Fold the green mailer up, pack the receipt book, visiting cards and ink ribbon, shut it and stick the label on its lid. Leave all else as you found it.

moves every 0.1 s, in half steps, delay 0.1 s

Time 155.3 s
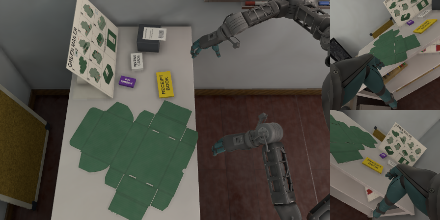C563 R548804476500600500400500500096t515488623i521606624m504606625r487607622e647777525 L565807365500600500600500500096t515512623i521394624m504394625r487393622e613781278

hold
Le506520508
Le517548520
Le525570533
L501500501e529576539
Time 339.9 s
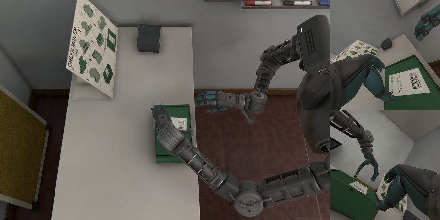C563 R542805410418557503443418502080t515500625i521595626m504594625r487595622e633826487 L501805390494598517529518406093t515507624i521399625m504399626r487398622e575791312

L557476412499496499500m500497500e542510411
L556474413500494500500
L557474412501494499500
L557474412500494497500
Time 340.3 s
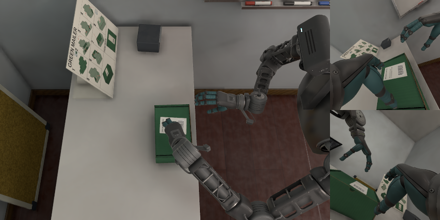C563 R542804410418557503443418502090t515494624i521599626m504599625r487599622e634826487 L512799372493598516533518407096t515512623i521395624m504394625r487393621e584794294

L557476412500496497500
L552476418500496500500
L534486447
L513494479
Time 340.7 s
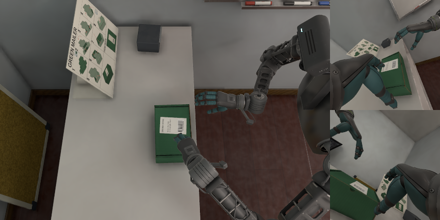C563 R542805410418557503443418502090t515494624i521599626m504599625r487599622e634826487 L523795355493598516536518408096t516512623i521395624m504394625r487393621e595794279

L500500500500500497500
hold
hold
hold
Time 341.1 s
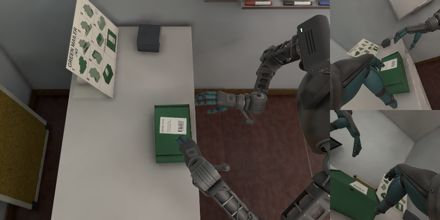C563 R542805410418557503443418502090t515494624i521599626m504599625r487599622e634826487 L524794354494598516536517408096t516512623i521395624m504394625r487393621e597794277

hold
hold
hold
R500500500
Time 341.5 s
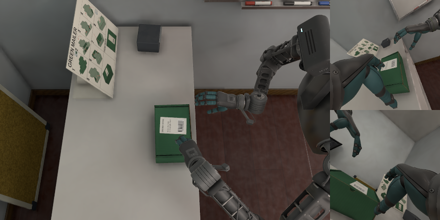C563 R542805410418557503443418502090t515494624i521599626m504599625r487599622e634826486 L524794354494599516536517408096t516512623i521395624m504394625r487393621e597794277

hold
hold
hold
hold
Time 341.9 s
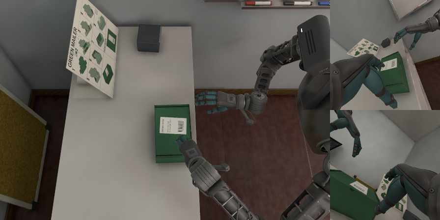C563 R542805410418557503443418502090t515494624i521599626m504599625r487599622e634826487 L524794354494599516536517408096t516512623i521395624m504394625r487393621e597794277

hold
hold
hold
hold
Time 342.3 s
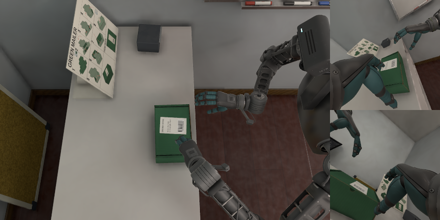C563 R542805410418557503443418502090t515494624i521599626m504599625r487599622e634826487 L524794354494599516536517408096t516512623i521395624m504394625r487393621e597794277

done
